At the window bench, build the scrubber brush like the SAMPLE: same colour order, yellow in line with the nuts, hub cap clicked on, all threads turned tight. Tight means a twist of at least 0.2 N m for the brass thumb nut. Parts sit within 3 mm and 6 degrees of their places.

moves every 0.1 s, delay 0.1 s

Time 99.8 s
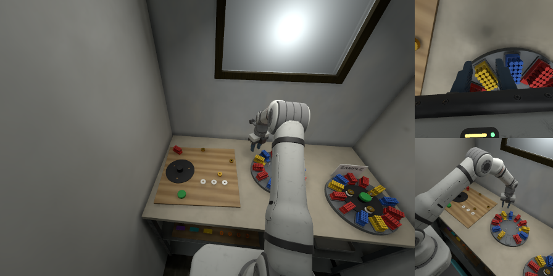C543 R570680422500600501588499547037e558569346

R435495506502494501500
R435496506502493502500
R434498507502493502500
R434499507502492502500
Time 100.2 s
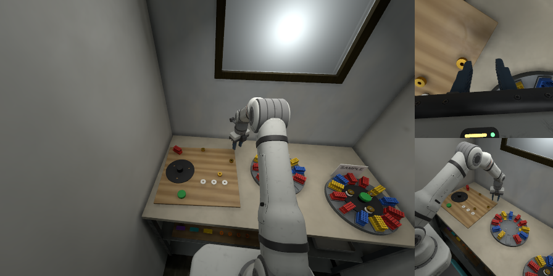C543 R542678424499600504584499555037e544567346

R434499506502492502500
R435499506502492502500
R435499506502492502500
R434500506502492502500
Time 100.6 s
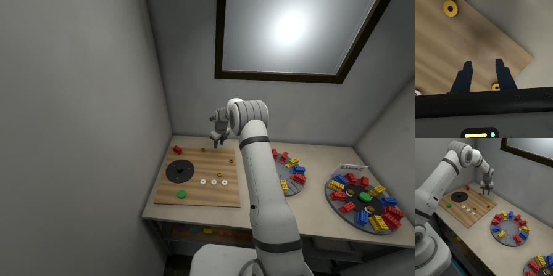C543 R514678427496600506577499564037e529569346

R434500506502493502500
R435501506501493502500
R435502506501493502500
R434503507501493502500
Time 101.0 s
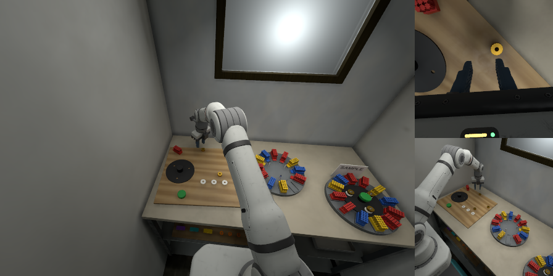C543 R486678430493599507569500572037e516575347

R435504506502494502500
R441506505501496502500
R450507505501497501500
R464508504501497501500
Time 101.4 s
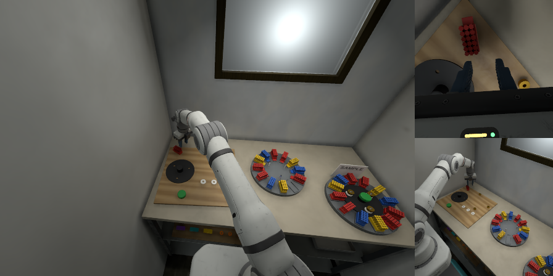C543 R460680432490599508563500577037e502589347

R477508502
R490504501
hold
R500500500
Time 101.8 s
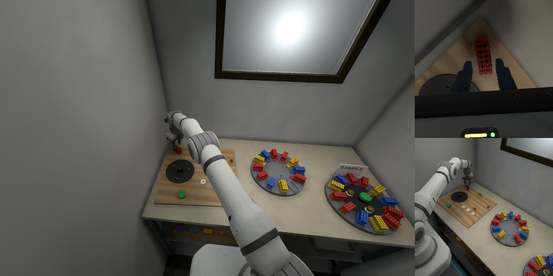C543 R451683433490599509562500579037e497600347

hold
R500501500
R501508500500498500500
R501516499500496500500
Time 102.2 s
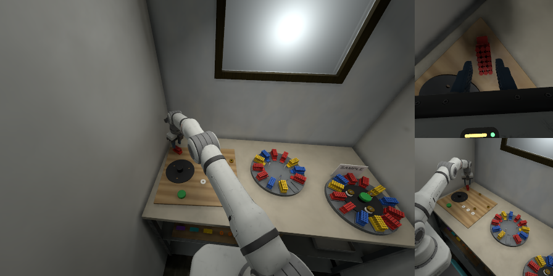C543 R451683433489599509562500579037e497601347

R500519500
R500518500
R500514500
R500509500500500500482
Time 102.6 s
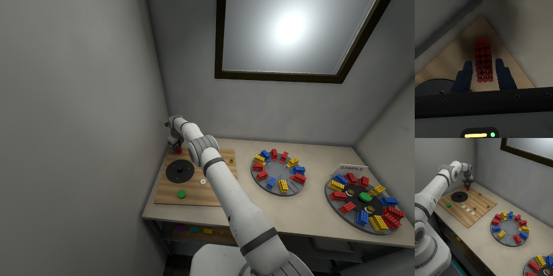C543 R451691433489599508559500581037e497606348

R500504500
R500501500
hold
hold
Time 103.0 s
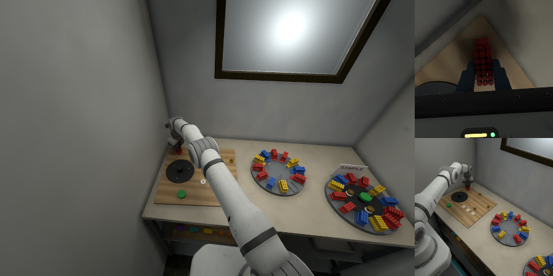C543 R451693433489599508559500581025e497608348

hold
hold
R500492499500500500492
R502484499
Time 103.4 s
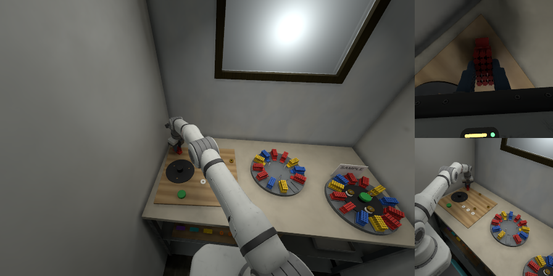C543 R451693433489599508559500581025e497608348

R511480495
R523481490500501500500
R538482485500502501500
R550484480499503501500
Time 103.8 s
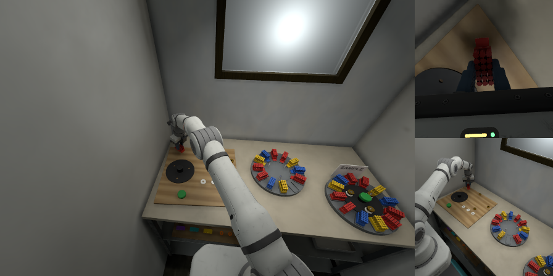C543 R458685430489599509560500580025e499595347

R558487476499504501500
R561489475499505500500
R562491474499505500500
R561492474498505501500
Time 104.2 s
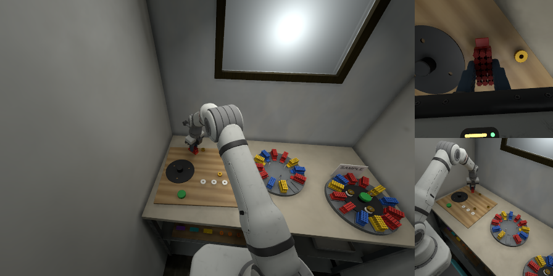C543 R482680421488599509565501576025e511571343

R561493475498506501500
R561494475499507501500
R561495475499507501500
R561495475499506501500
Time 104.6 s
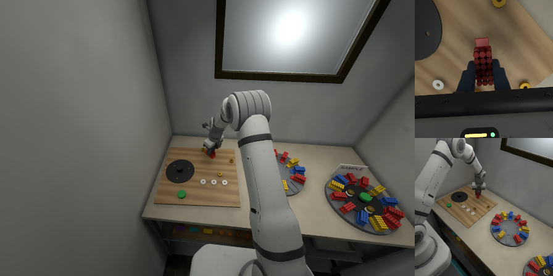C543 R508677410486599509571504570025e526557338

R562496475499506501500
R562496475499507501500
R561496475499507501500
R561497475499507501500
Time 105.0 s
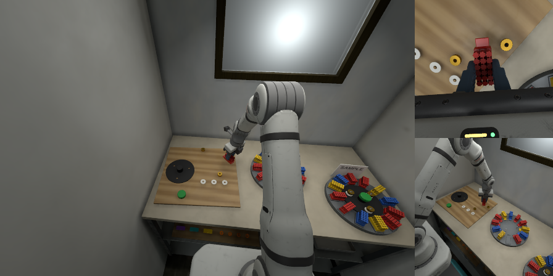C543 R535675399485598509578506563025e540549333

R561498475499507501500
R561498475499507501500
R561498475499506501500
R561499475499506501500
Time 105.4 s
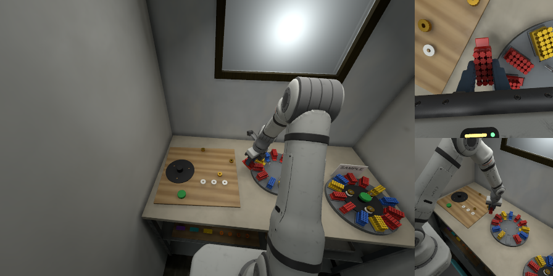C543 R561674389484598510584508554025e555545327

R562500476500506501500
R561501476500506501500
R561501475499505501500
R560502476499504501500
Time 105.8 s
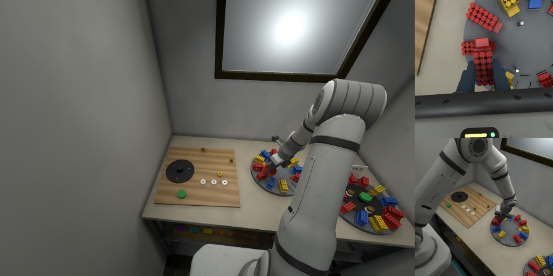C543 R587675378482598511588511547025e570544321

R555504478500504500500
R548505481500503500500
R534506486500502500500
R522507491
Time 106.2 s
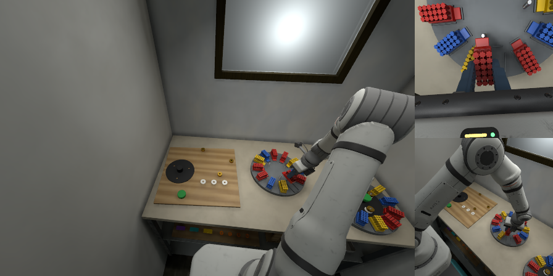C543 R610676370482598512590512543025e583547317

R510505496
hold
hold
hold
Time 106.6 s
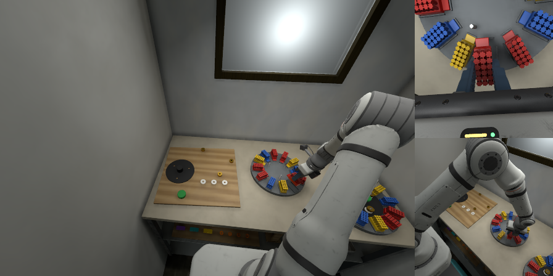C543 R614678368482598512590512542025e587548316

R500509500
R500518500
R501523500
R503522499
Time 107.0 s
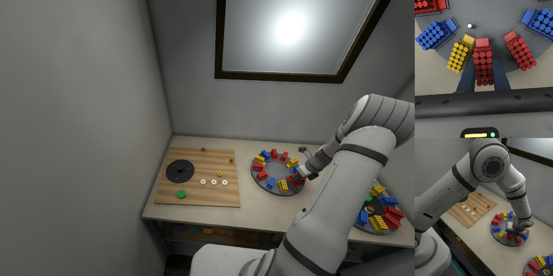C543 R614683368482598512590512542025e588551317

R507517496
R510511496500500499500
R506508497500500493500
R500505499500500487500
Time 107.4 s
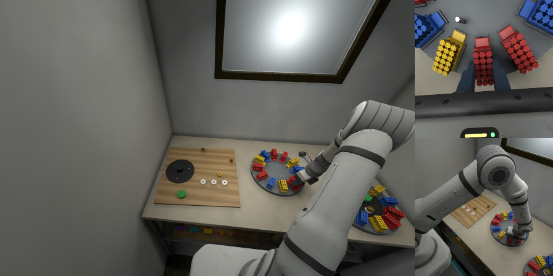C543 R616690367482598512590511542025e592556320

R499503499500500488500
R500501500500500495512
R500499500
hold
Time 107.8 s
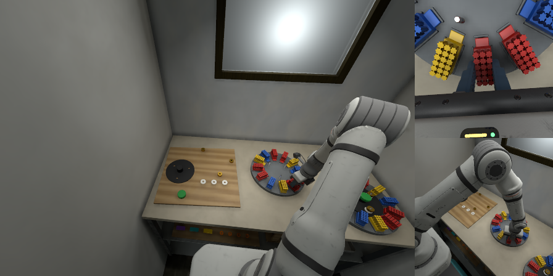C543 R616691367495599512591499542025e588554321

hold
hold
hold
hold
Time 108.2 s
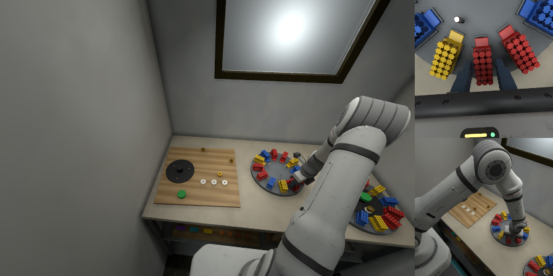C543 R616690367495599512591499542037e588554321

hold
R499491500
R498483500
R493481501
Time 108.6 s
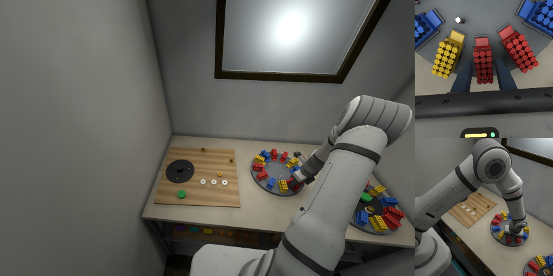C543 R615688367495599512591499542037e588553320

R485485503500499500511
R470489506
R455492508499498500500
R443493510499496500500
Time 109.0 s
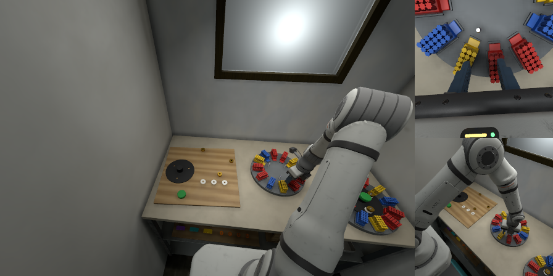C543 R606682369495599512590499543046e582547319

R437494511499496500500
R435496511499495500500
R434497512499495499500
R434497512499495499500
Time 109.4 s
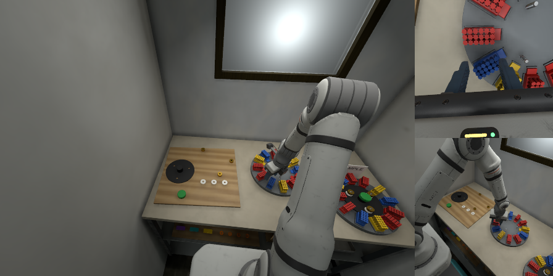C543 R579680373495599510587499549048e567543322

R434498512498494500500
R435499512498494500500
R435499512498494500500
R434499512499494500500
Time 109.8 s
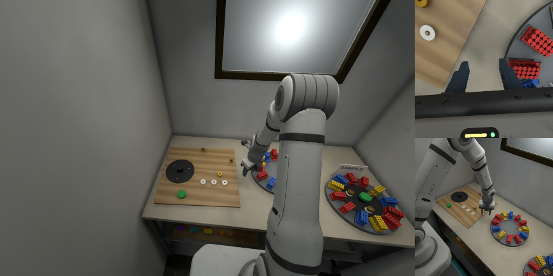C543 R551680378496600507583499556048e550542325

R434500511499494499500
R434500512498494499500
R434501512498494500500
R435501512499494500500
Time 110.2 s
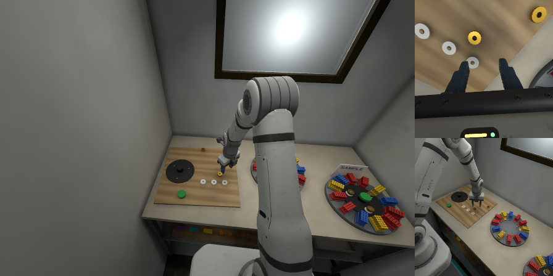C543 R523679384498600504578499563048e533544328

R435502511499494500500
R435502512499494499500
R435503512499494499500
R434504512499495500500
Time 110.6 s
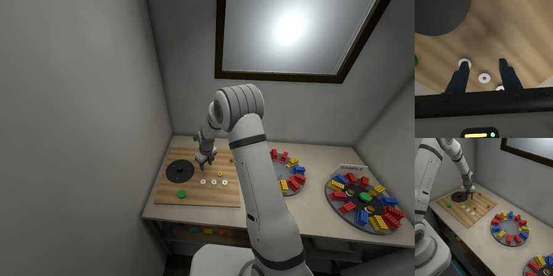C543 R495680388499600502572499570048e517550330

R436504512499496500500
R441505511499497500500
R449507509499497500500
R463508506
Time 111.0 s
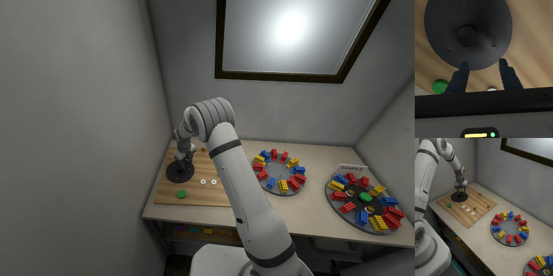C543 R469682393500600500568500574048e503560332

R477508504
R489505502
hold
hold
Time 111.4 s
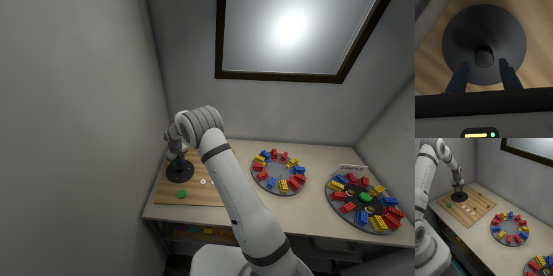C543 R459685395500600500567500574048e496567333

hold
hold
R501508501
R500516501
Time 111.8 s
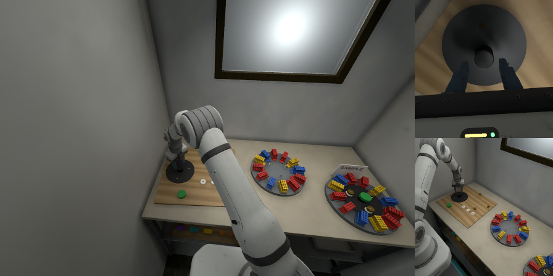C543 R460685395500600500567500574048e496567333

R500521500
R500518500
R500513499
R500508500500499500482
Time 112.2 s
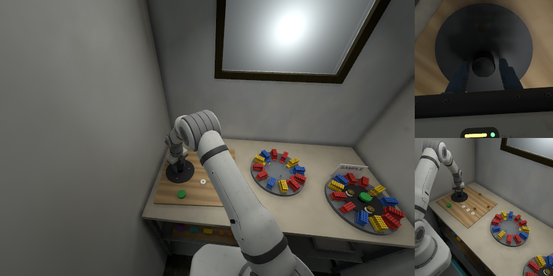C543 R460693395500600500567500574048e495572336

R500505500
hold
hold
hold
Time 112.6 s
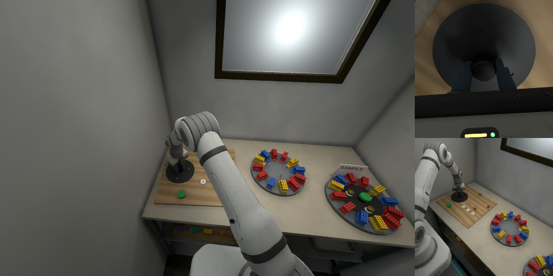C543 R460695395500600500566500575036e494574336

hold
R500500500501500500493
hold
hold
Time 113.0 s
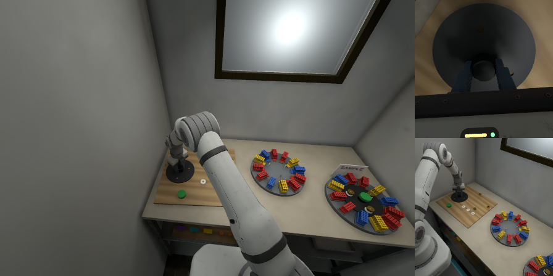C543 R460695395500600500566500575035e494573336

R500492500
R502484500
R511479499500500500500
R523480499
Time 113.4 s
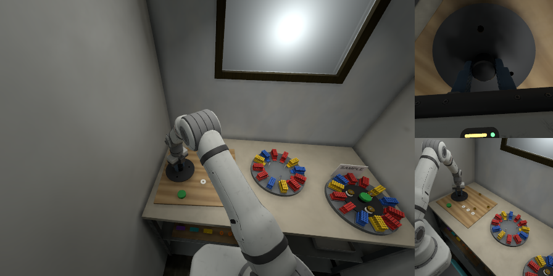C543 R460691395500600500566500575035e495571335

R539482500
R552483500
R560486499500499500500
R563488499500498500500
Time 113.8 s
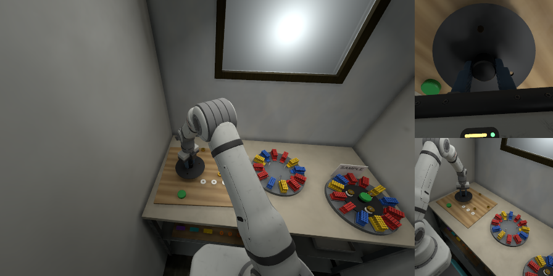C543 R478684395500600500566500575035e504562334

R565490499
R565492499500499499500
R565493498500498499500
R565494499
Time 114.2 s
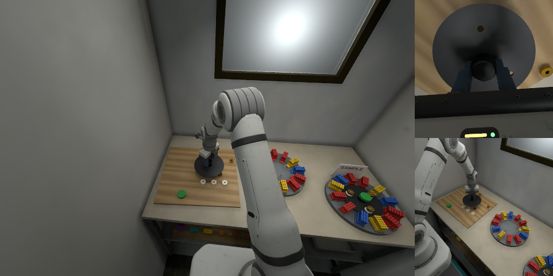C543 R506680394500600500564500577035e520554334

R565494499500498500500
R565495499
R565496499500498499500
R565497499
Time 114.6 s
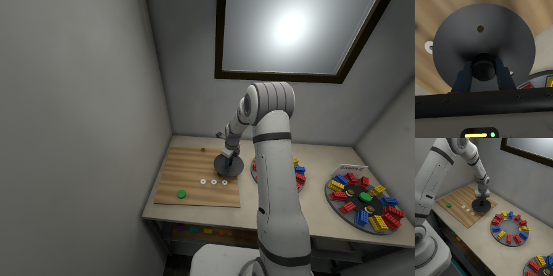C543 R534678394499600500562500578035e535550333

R565498499499498499500
R565498499
R565499499500498500500
R565499499
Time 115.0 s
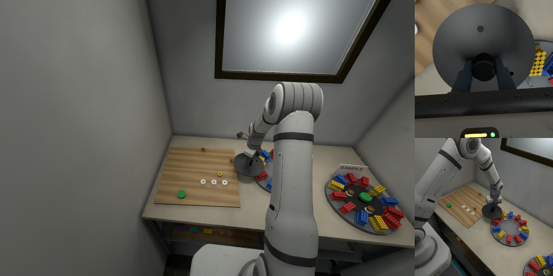C543 R562678394500600499560501580035e550550333

R565500499500499499500
R563501500500499499500
R557504500
R550505500
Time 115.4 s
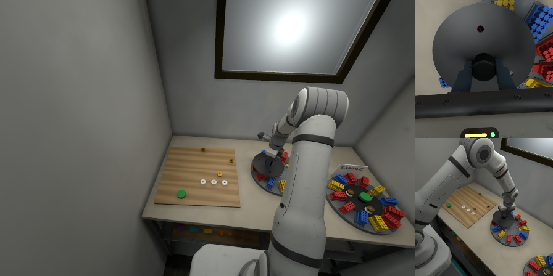C543 R589678393500600499558501581035e565553332

R536506499500499499500
R522506499
R510504500
hold
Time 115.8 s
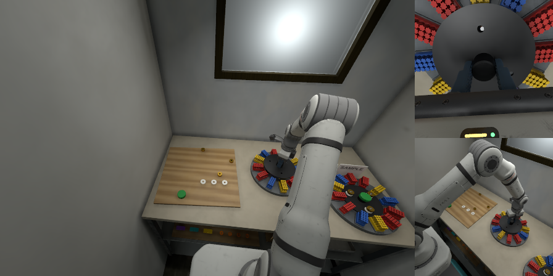C543 R603681393501600499558500582035e574558333

R500499500
hold
hold
R500502500
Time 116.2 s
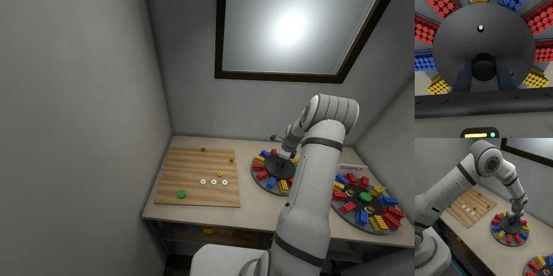C543 R603681393501600500558500582035e575558333

R500504500
R500505499
R500505499
R500505499
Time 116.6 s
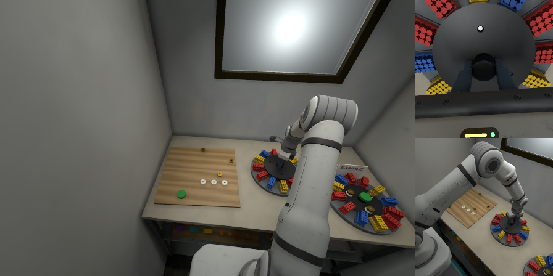C543 R603683393501600500558500582035e575559333

R500505500
R500505500
R500505500
R500505500
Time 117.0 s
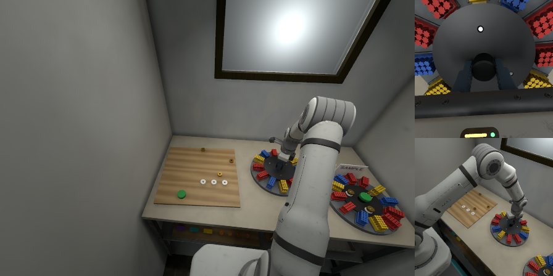C543 R603686393501600499558500582035e576560334

R500505500
R500505500
R500505499
R500505499
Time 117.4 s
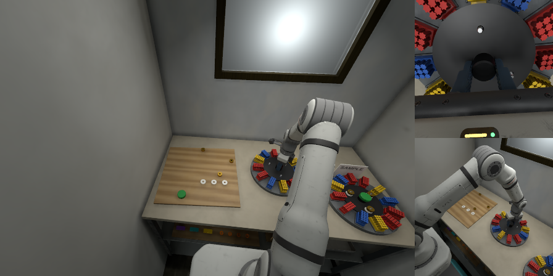C543 R603688393501600500558500582035e576562335

R500505500
R500505500
R500504500
R500502500
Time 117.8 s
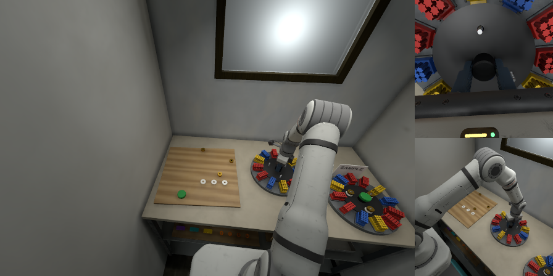C543 R603691393501600499558500582035e576564336

hold
hold
R500501499500500500513
hold
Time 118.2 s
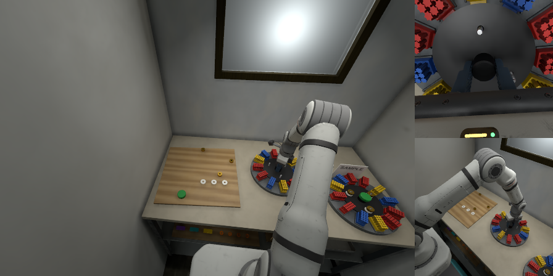C543 R603691393500600500558500582035e577564336

hold
hold
hold
hold
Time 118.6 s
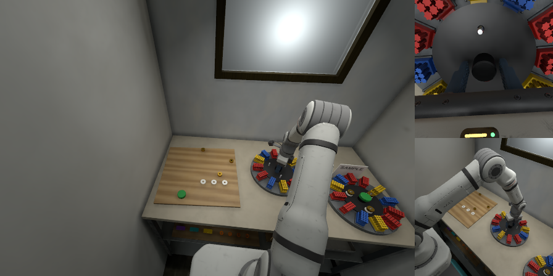C543 R603691393500600499558500582048e577564336

R500495500
R500487500
R498481500
R494479499
